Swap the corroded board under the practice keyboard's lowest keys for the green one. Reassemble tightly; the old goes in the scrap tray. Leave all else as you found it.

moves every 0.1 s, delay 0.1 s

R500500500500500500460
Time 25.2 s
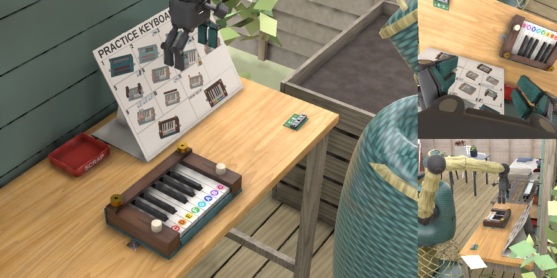C537 R492691587500600500440501420112e608607610

R498502496500502500460
R494504489500506500460
R488508479500512500460
R482513470500518500466e476491473
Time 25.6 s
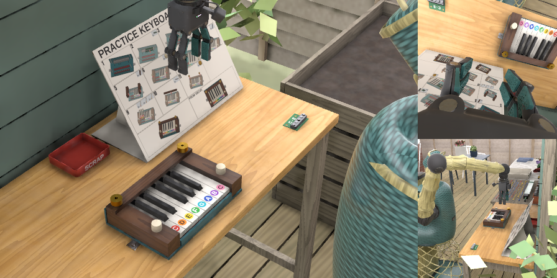C537 R490692584500600500435500424065e606606608

R477518463500523500500e469491466
R474521457500526500500e464491458
R473521455500528500500e463492454
R472522454500529501500e464494452
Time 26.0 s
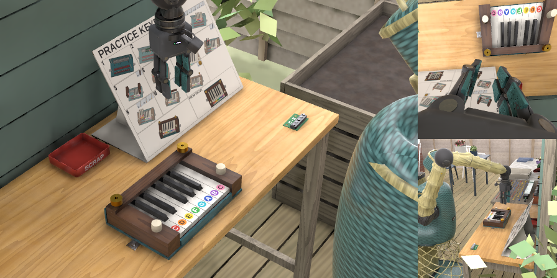C537 R479701565501600501410501456036e590601588

R472523455500529501500e464497451
R472524454499528501500
R473523455499528501500
R473525455500529500500e467507448
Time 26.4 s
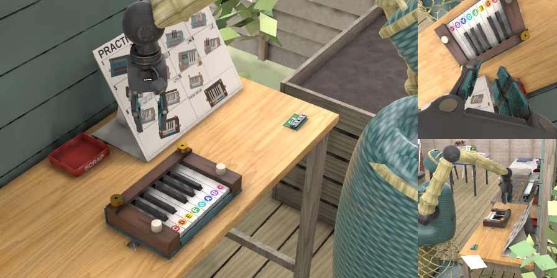C537 R467711545501600500400501497036e574601565

R473525457500528500500e467513462
R474526457499527501500e467518481
R478525463499525501500e469520496
R482522470500521501500e473519502
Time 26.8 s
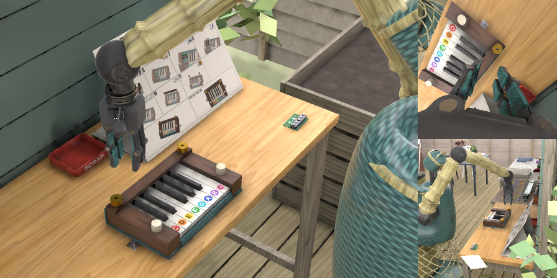C537 R458721529501600500405501532036e563606555

R487519479500516501500e479516505
R492516486499511501500e485512503
R496510494499506501500e493506500
R499503498e498502500
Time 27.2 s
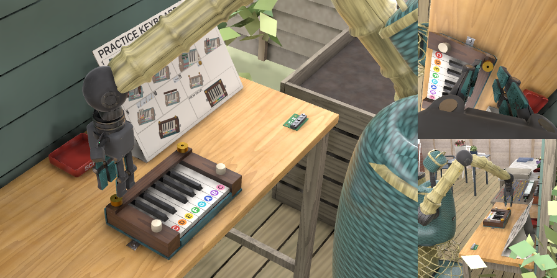C537 R453729521500600500415500552036e553613555

R500500499500501500500
hold
hold
R500501499
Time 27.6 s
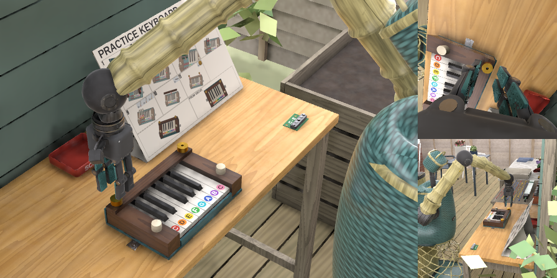C537 R452730520500600500415500553036e553614555

R500503498e496504506
R499507497500500499500e492508513
R499511499e491509512
R499514500e493507506
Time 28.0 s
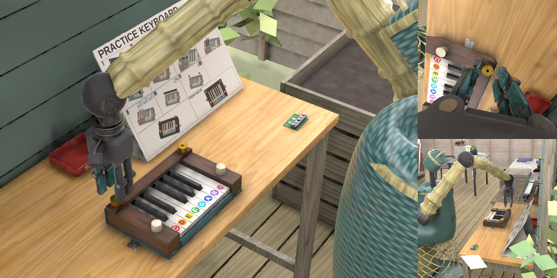C537 R452732520501600500415501553036e551615557

R501515499e494506501
R501511500
R500507500
hold
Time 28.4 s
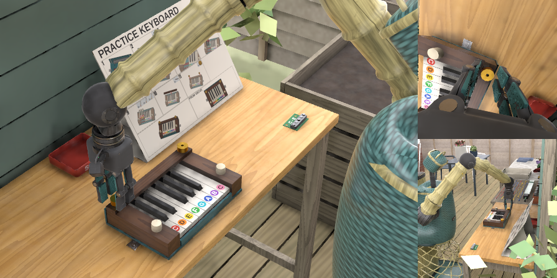C537 R452737520501600500415501553036e549618558

hold
hold
R500500501500500500464
hold
R500500500
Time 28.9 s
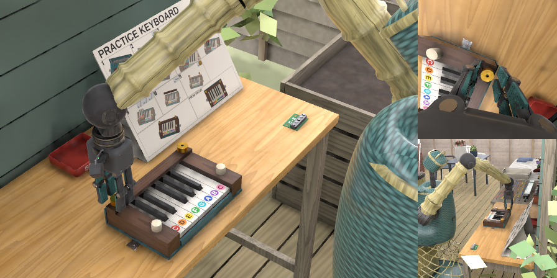C537 R452738520501600500415501553030e548618558

hold
hold
hold
R500499500500475500500
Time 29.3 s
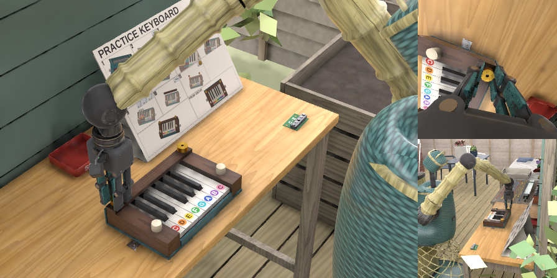C537 R452738520501600500415501553023e548618558

R500499500500450500500e493515537
R500499500499439500500
R500499500498440500500e491524545
R500499500498440500500
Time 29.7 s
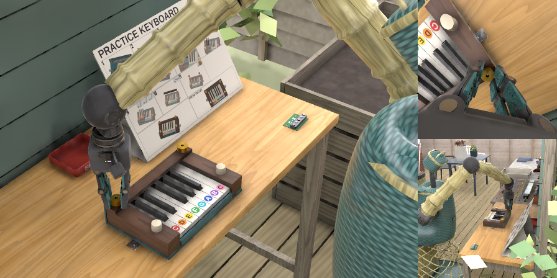C537 R452738519501600501401501487023e546623569

R500499500499440500500e491528539
R500499500499442500500
R500499500499443500500e492528532
R500498500499442500500
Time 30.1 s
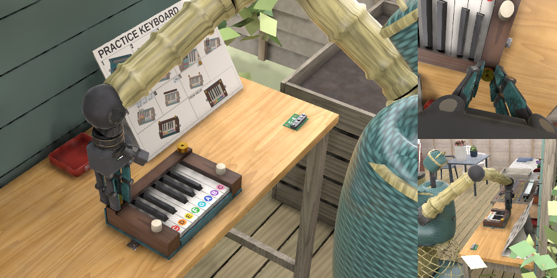C537 R452738519501600501448501415023e542634585

R500498500498443500500e493528526
R500498500498444500500
R500498501499444500500e494527522
R500498501499446500500
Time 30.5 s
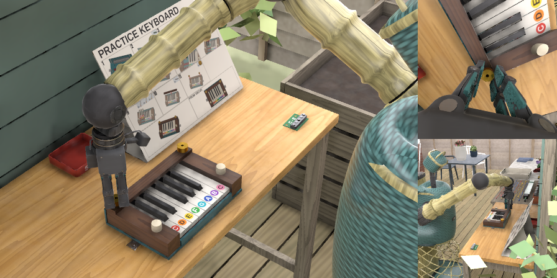C537 R452738519501600501539500408023e538648598

R500498501499446500500e494525517
R500498501499446500500
R500498501499445500500e494524513
R500498501499445500500e494524512
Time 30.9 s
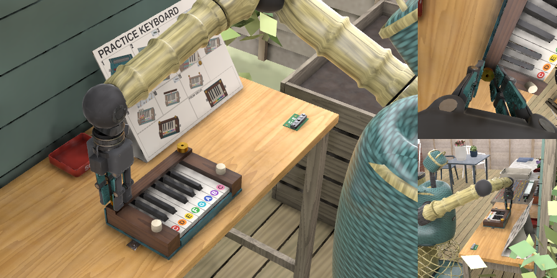C537 R452738519501600500590499456023e536656602

R500498501499446500500e495522510
R500498501500446500500e495522509
R500498501500447500500
R500498501500448500500e496517506
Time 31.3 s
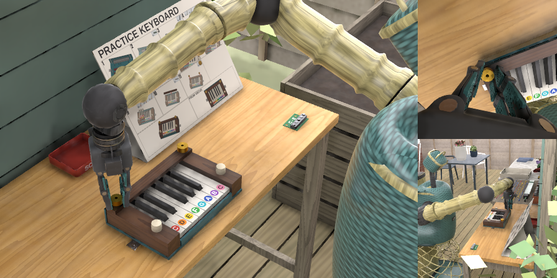C537 R452738519501600500594499535023e534666607

R500498501500448500500
R500498501499448500500e497517506
R500498501499447500500e497518506
R500498501499447500500e497517505
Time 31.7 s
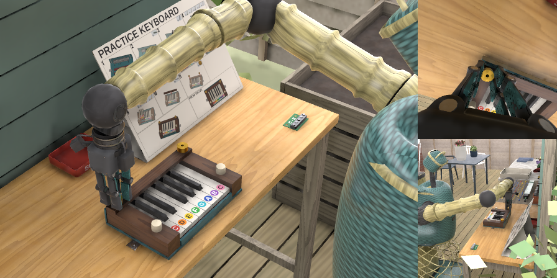C537 R452738519501600500542499591023e532673609

R500498501499454501500
R500498501500472501500e499507502
R500498501500490500500
hold
